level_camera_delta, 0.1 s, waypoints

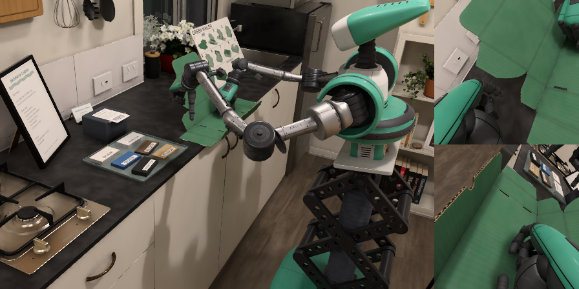R 82 734 1683, 0 100 1, -55 1 -83, 21, tips 17 21 105, 17 70 105, 6 44 70, -10 41 62, -22 40 56. L -81 626 1465, -3 100 2, 45 3 -89, 72, tips 15 12 123, 16 -105 123, 6 -44 74, -10 -40 66, -21 -39 60. Base. Camera 1631, 3 46 89, 100 -6 0

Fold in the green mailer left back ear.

R499511500500501499502t499500500i499502502m500500501r500500501l500500501 L477537506499502500500t500500500m501500500r500501500l500500500 B500500500
